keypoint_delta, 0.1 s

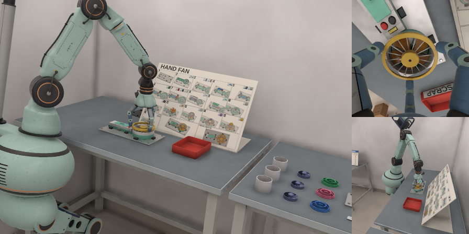R -92 582 1668, 0 100 0, 100 0 1, 101, tips 0 -59 147, 51 28 146, -51 28 146. Base. Camera 646, 3 30 95, 100 -9 0

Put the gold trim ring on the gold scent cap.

R500502500515500500485500500t500505500i494497500m505496500 B500500500
